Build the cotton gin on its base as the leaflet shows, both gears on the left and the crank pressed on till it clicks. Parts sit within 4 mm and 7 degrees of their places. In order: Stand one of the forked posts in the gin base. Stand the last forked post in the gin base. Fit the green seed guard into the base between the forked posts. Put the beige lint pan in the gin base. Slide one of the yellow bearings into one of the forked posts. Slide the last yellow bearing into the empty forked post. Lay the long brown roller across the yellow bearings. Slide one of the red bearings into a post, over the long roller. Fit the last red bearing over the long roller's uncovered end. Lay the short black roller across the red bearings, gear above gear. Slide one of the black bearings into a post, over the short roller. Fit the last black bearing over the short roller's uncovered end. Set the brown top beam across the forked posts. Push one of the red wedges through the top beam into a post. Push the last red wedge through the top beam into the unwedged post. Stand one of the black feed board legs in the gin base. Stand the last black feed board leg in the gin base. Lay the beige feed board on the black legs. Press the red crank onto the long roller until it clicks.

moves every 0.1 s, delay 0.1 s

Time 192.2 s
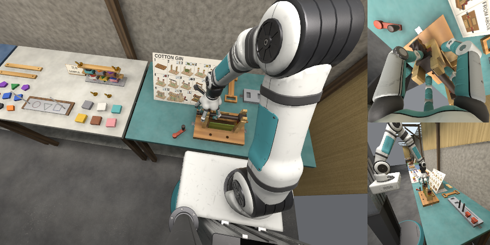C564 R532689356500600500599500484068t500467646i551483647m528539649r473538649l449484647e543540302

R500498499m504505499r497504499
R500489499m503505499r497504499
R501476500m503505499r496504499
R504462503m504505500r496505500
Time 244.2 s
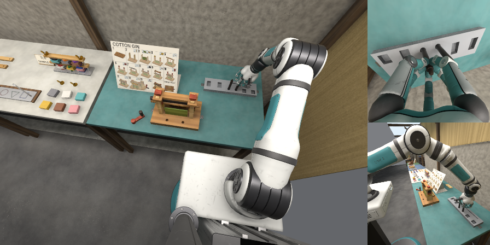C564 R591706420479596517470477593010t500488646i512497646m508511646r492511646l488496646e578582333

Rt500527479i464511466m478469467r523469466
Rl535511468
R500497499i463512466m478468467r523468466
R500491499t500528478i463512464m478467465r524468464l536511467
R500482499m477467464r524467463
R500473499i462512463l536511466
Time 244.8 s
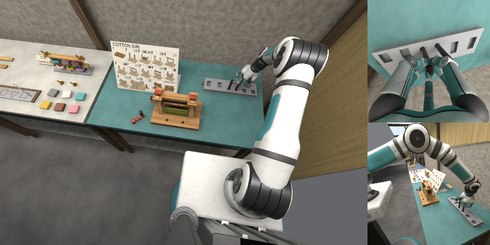C564 R591704419479596517470477593010t500488646i512497646m508511646r492511646l488497646e578581333

R500469499
R500475499
R500484499
R500492499
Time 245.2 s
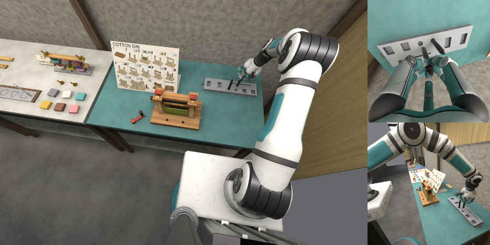C564 R591693420479596518470476593009t500488646i511497646m507511646r492511646l488496646e577574330

hold
hold
R497492493500502500500
R491483485500504499500
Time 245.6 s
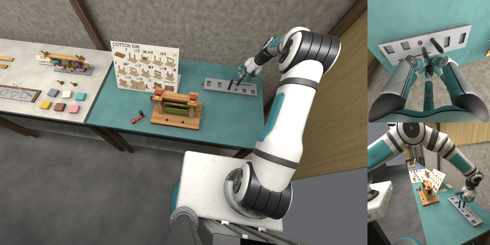C564 R590692419479596518471477593009t500488646i511497646m507511646r492511646l488496646e576573329

R481472474499507499500
R473466464499511500500
R468464459499513499500
R466466458498513499500
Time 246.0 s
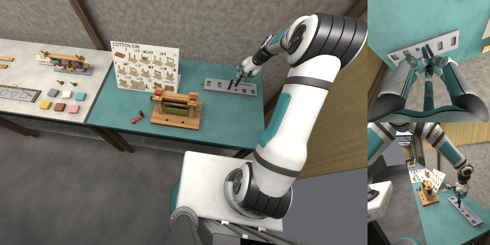C564 R581679407482596520483477596009t500488646i511497646m507511646r492511646l488496646e571558320

R463467459498513500500
R461469459499514500500
R460470460499515500500
R458471461499515500500
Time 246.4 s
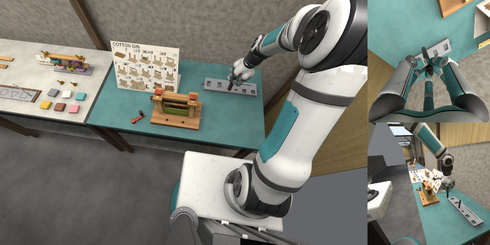C564 R565665389488597522504478598009t500488646i511497646m507511646r492511646l488496646e560540301

R456473463499515500500
R454475464499515500500
R452478465499515500500
R450481466500515500500
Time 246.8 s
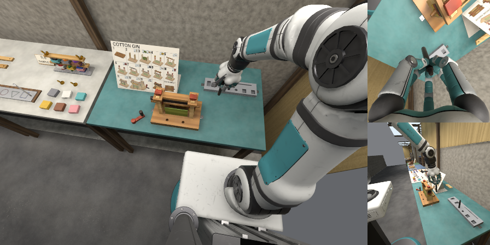C564 R545654373494597523527479594009t500488646i511497646m507511646r492511646l488496646e551530281

R448485468500516501500
R446491470500516501500
R444500473501516501500
R445510475501515501500
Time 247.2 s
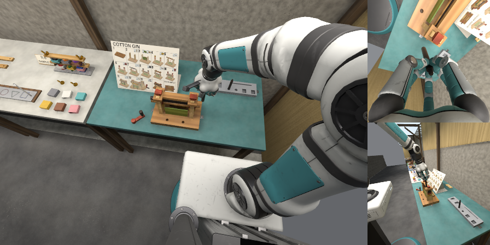C564 R521649360500597525548478585009t500488646i511497646m507511646r492511646l488496646e548528267

R451526479501513501500
R460541485501511501500
R473553491500508501500
R486559495500504501500r525467462l536512467
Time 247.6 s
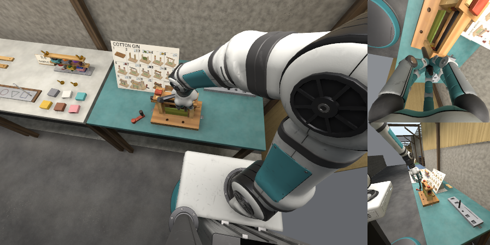C564 R501662352505596527563476574009t500488646i511497646m507511646r492511646l488496646e540529273

R495559497
R500555500
R503544506
R504531512
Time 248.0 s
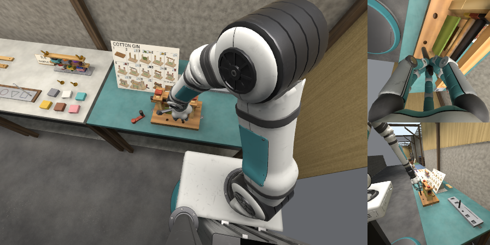C564 R499688351506596526565476572009t500488646i511497646m507511646r492511646l488497646e527538291

R503519512
R503510509
R502504506
hold
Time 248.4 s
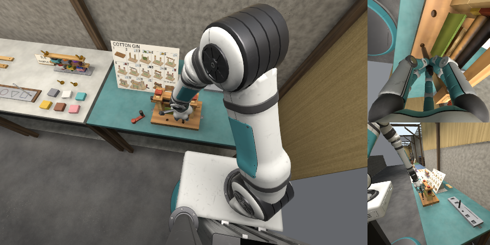C564 R500696356505596526565477572009t500488646i511497646m507511646r492511646l488497646e523544300

R501499500
R501499500
hold
hold
hold
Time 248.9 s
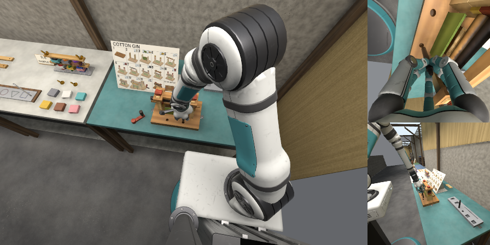C564 R500696357505596527565477572009t500488646i511497646m507511646r492511646l488497646e522545301

R500504499499501501500
R500510500497501501500
R501512501496500501500
R501510500497500501500
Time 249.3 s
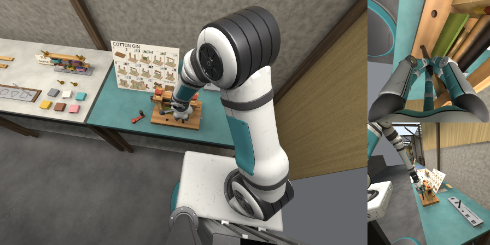C564 R499699357504597524566479573009t500488646i511497646m507511646r492511646l488497646e522546303

R501509499
R501509498
R501509498
R501511499
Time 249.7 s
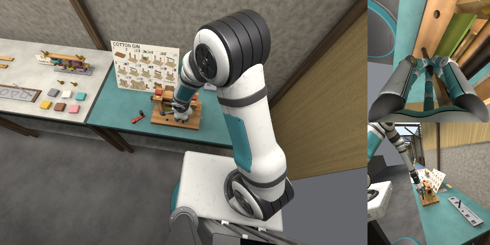C564 R499703357504597522566481573009t500489646i512497646m507511646r493511646l488497646e520549306

R501512499
R501513499
R501513499
R501511499
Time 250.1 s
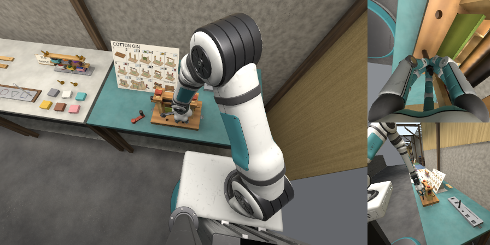C564 R499707358504597522566481573009t500489645i511497646m507511646r493511646l488497645e519552309

R501511498t500528478r523467463l537511465
R501509499
R502505499
R502500499
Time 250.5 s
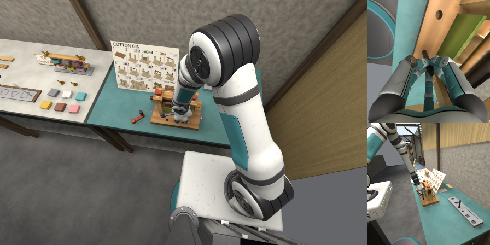C564 R499707358504597523566481573009t500489645i512497646m508511646r493511646l488497645e518553310

R501500499
R501500499
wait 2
Rt500516490i478507484m486481485r514481485l521506485
Rt500499500i499500500m500499500r500499500l501500500
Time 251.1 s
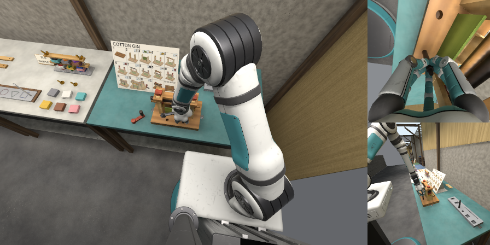C564 R499707357504597522566481573010t500488646i512497646m508512646r492511646l488497645e519552309

Ri501500500m500501500r500501500l499500500
hold
Rt500500499i500500499m500500499r500500499l500500499
Rt500499499i500500499m500500499r500500499l500500499
Rt500495499i504498499m502503499r497503499l496498499
Rt500491500i508497499m504505499r495505499l492497500
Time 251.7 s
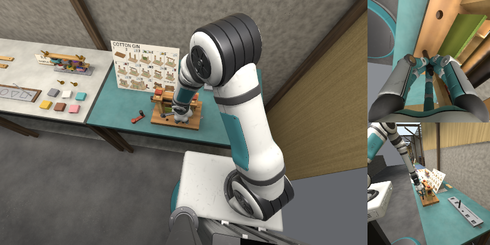C564 R499707357504598522566481573015t500486645i514496646m509514647r491513646l486496645e519552309

Rt500492501i508497500m505505500r495505500l492496501
Rt500496502i505498501m503503501r498503501l496498502
Ri501499501m501501501
hold
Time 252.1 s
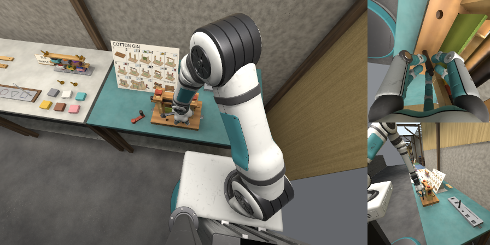C564 R500707357504598522566481573028t500478646i521494646m513518646r487518646l479493646e519552309

hold
hold
R501489498
R500478495
R499472488
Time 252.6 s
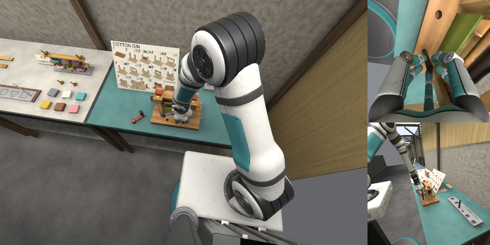C564 R500704357504597522566481573028t500478647i521493646m513518647r487518646l479493647e520551307

R498470482
R499467484
R502463490500499500500
R508453501499497499500
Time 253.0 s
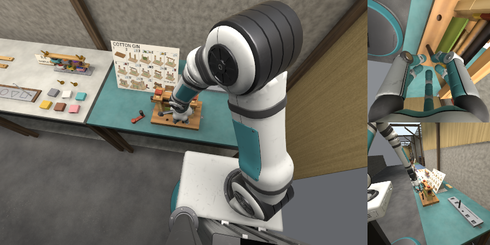C564 R499690351503597522566481573028t500478647i521493646m513518647r487518646l479493647e524542297

R515446511499494498500
R525449522500490498500
R535459530500487497500
R542473537500484496500
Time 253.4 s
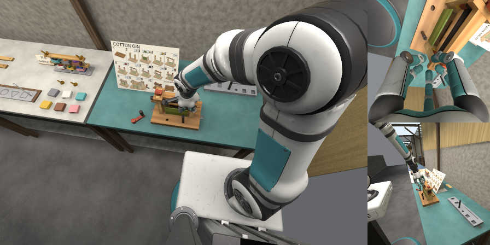C564 R505671356503597522558480579028t500478647i521493646m513518647r487518646l479493647e536533284

R545485541501482495500
R547495542501481494500
R548503542501481494500
R548509541501481495500
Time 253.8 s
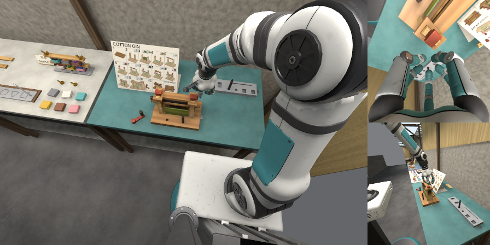C564 R527663376504597523531477592028t500478647i521493646m513518647r487518646l479493647e543533287

R548513541501481495500
R547517540501482494500
R545520539501482494500
R545522539501482495500
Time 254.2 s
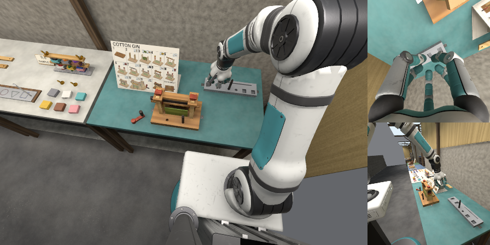C564 R547670394504597525503475597028t500478647i521493646m513518647r487518646l479493647e548539301

R545525539501482495500
R543527538501483494500
R541528536501484494500
R535527530501486496500
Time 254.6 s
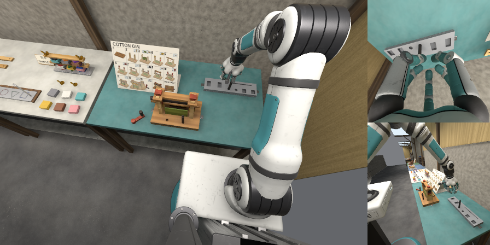C564 R566681411504596526475476594028t500478647i521493646m513518647r487518646l479493647e556551317

R528525524501488497500
R519519515501492497500
R510512507501496498500
R504505503
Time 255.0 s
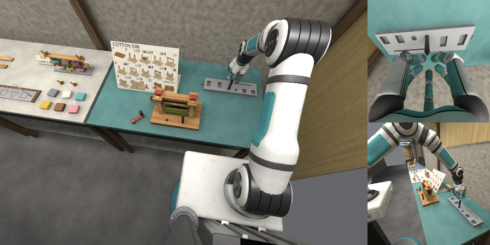C564 R577691421504596527460477589028t500478647i521493646m513518647r487518646l479493647e562564326

R501501501
hold
R500500499
hold
hold
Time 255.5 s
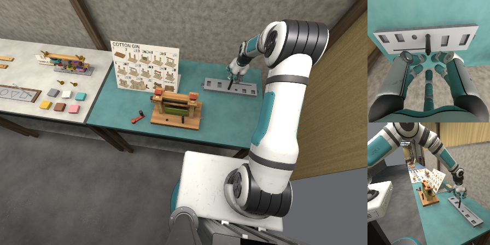C564 R578692422504596527460477588028t500478647i521493646m513518647r487518646l479493647e563565328

R500509498500499500500
R500520497
R501527498
R501527499
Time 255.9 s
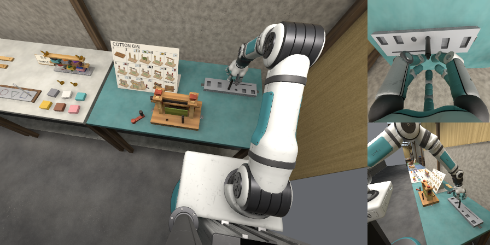C564 R578696421504596527459477588028t500478647i521493646m513518647r487518646l479493647e563568329

R501521499
R500512499
R500505498
hold
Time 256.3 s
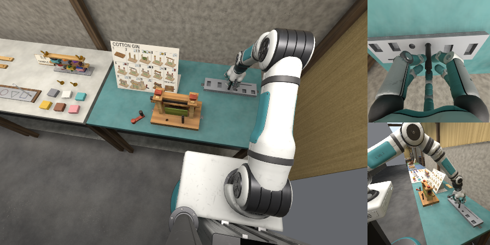C564 R578706421504596527459477588028t500478647i521493646m513518647r487518646l479493647e564574332

R501499499
hold
Rt500502500i499500500m499499500r501499500l502501500
Rt500506500i496501500m497496500r502496500l505502500
hold
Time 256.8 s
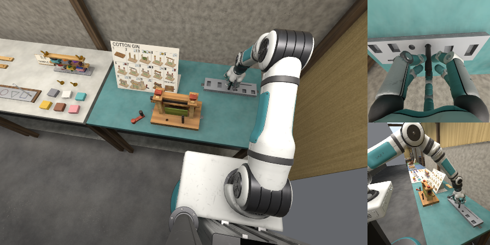C564 R578706421504596527459477588028t500478647i521493646m513518647r487518646l479493647e564574333

Rt500506500i495502500m497496500r503496500l505502500
Rt500506500i495502500m497496500r503496500l506502500
Rt500506500i495502500m497496500r503496500l506501500
Rt500503500i495502500m497495500r503495500l506501500
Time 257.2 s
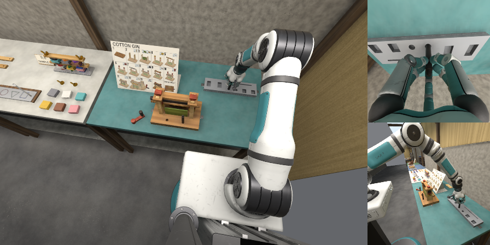C564 R578706421504596527459477588016t500486647i516495647m510514647r490514647l485495647e564574333

Rt500502499m499498499r501498499l502500499
Rt500513492i485505490m490486489r510486489l517506489
Rt500522485i473508479m483476478r517476478l528510477
Rt500523484i472509477m482475477r518475477l529510476
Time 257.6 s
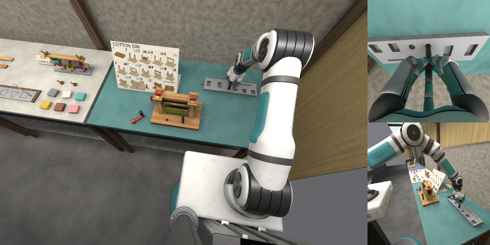C564 R578706421504596527459477588013t500487647i513496647m509512647r491513647l487496647e564574333

Rl529509477
Rt500524483i471509475m480473474r520473474l532510473
Rt500525482i469509474m479472473r520472473l533510472
Rm479472472r521471472
R500497499i469510474l533510471
R500490499
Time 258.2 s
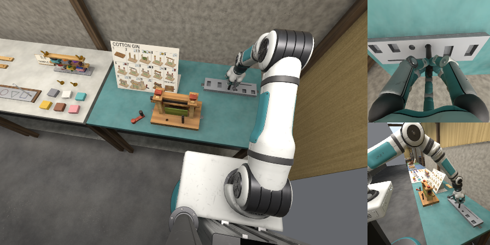C564 R578706421504596527459477588010t500489646i512496646m508511646r491512646l489497646e564574333

R501482499
R501474499
R501469499
R500475499
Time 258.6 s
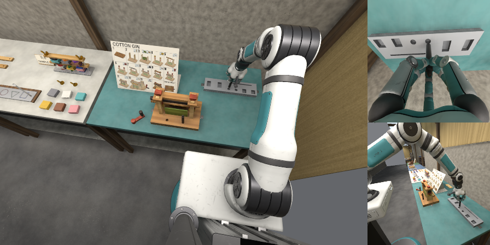C564 R578698421504596527459477588010t500489646i512496646m508511646r492512646l489497646e563569330

R501484499
R501492499
hold
hold
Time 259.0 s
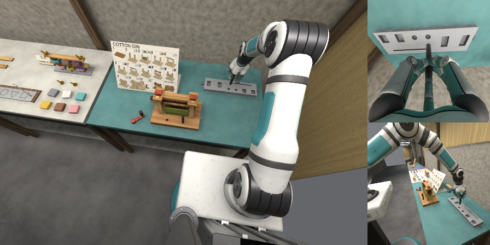C564 R578692421504596527459477588010t500489646i512496646m508511646r492512646l489497646e563565328

R499494489
R497489477
R494483461
R491481448
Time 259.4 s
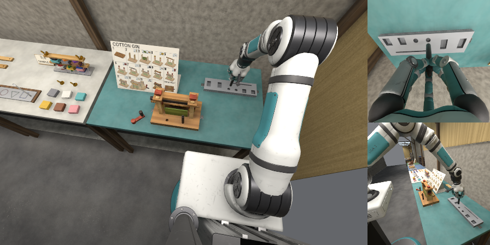C564 R577689414504596528459477588010t500489646i512496646m508511646r492512646l489497646e562561324

R487481441
R484483440
R480483442
R477483443
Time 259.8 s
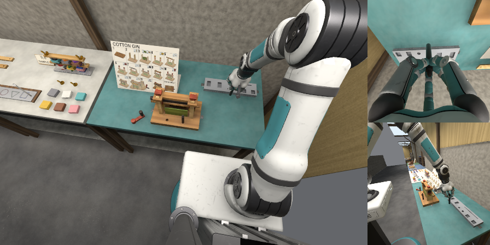C564 R570681389504596528459476588010t500489646i512496646m508511646r492512646l489497646e559545309

R472484445
R467485448
R461486452m478473472r521472472l533511471
R456486457
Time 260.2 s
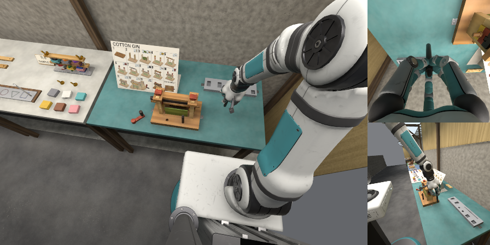C564 R557674366505596528459476588010t500489646i512496646m508511646r492512646l489497646e553534290

R450488464
R445490470
R441493478
R439495485
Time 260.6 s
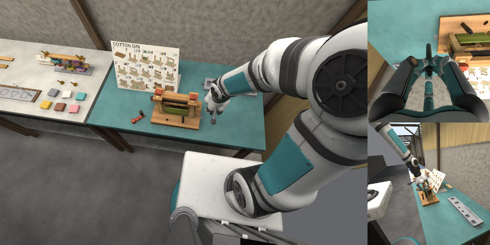C564 R534669351505596528459476588010t500489646i512497646m508512646r492512646l489497646e547529274

R437499492
R437502497
R437506503
R437511507
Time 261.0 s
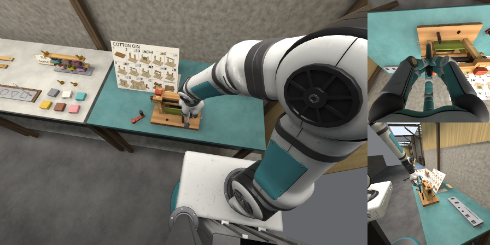C564 R506669348505596528459477588010t500489646i512497646m508512646r492512646l489497646e540530276

R439518511
R444524512
R455533511
R467540510
